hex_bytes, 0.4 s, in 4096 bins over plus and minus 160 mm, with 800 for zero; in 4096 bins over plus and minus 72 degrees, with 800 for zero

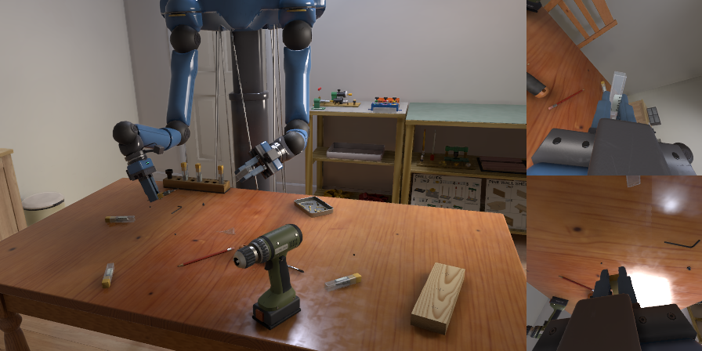R -368 514 1324, 37 91 -21, 11 19 98, 16. L -73 400 1185, -68 19 -71, -52 -80 29, 16. Base. Camera 1367, -1 32 95, 100 3 0

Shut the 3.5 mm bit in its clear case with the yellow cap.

2C874D99191C7F09D9FFF88479278C6F68897E4FFE800800800
